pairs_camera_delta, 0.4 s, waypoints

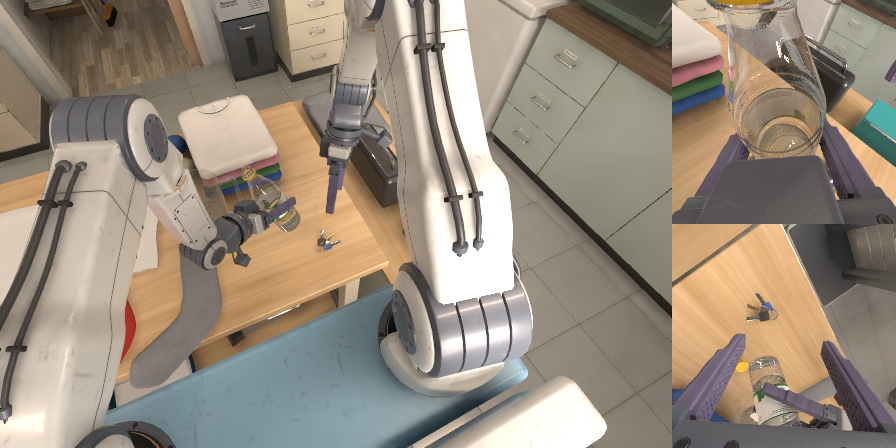R -3 -63 763, -12 74 66, -20 63 -75, 80. L -137 -56 831, 44 -41 79, 89 10 -44, 59. Camera 1661, 0 -55 -83

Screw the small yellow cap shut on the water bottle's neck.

R: position x=-54 y=+5 z=+63 rotation rx=+7.4 ry=-31.0 rz=-36.1 | L: position x=+32 y=+48 z=-2 rotation rx=+1.6 ry=-3.4 rz=+19.2 grip=-3
